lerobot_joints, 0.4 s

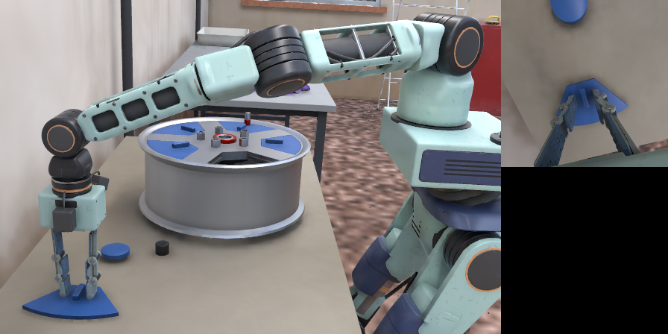R joints -35 91 -55 44 63 66 90, 668 192 30, 0 -1 -100, -100 5 0, 34. Torso joints 386. Base. Camera 377 1059 567, 0 -94 -33, -100 -1 5
{"j1.pos": -34.9, "j2.pos": 90.6, "j3.pos": -54.7, "j4.pos": 43.8, "j5.pos": 62.6, "j6.pos": 66.0, "j7.pos": 89.6, "grip.pos": 25, "t1.pos": 386.2, "forward.pos": 0.0, "left.pos": 0.0, "turn_left.pos": 0.0}

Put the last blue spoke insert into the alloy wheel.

{"j1.pos": -35.3, "j2.pos": 90.6, "j3.pos": -54.8, "j4.pos": 44.2, "j5.pos": 62.5, "j6.pos": 65.4, "j7.pos": 89.7, "grip.pos": 0, "t1.pos": 386.0, "forward.pos": 0.0, "left.pos": 0.0, "turn_left.pos": 0.0}
